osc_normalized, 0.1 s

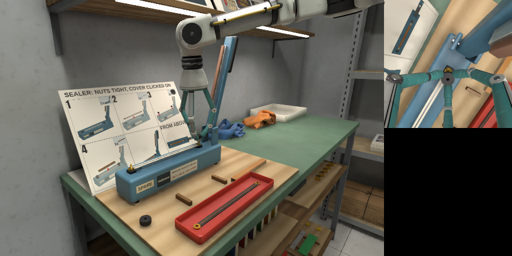R 638 -330 121, -1 -10 -99, -100 5 0, 18, tips 0 -15 199, 13 7 199, -13 8 199. Camera 198 204 342, 63 -73 -28, -76 -65 0

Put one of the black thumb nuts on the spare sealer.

[0.000, -0.005, -0.006, 0.000, 0.000, 0.000, 0.96, 0.000, 0.000, 0.000, 0.000, 0.000, 0.000, 0.000, 0.000, 0.000]
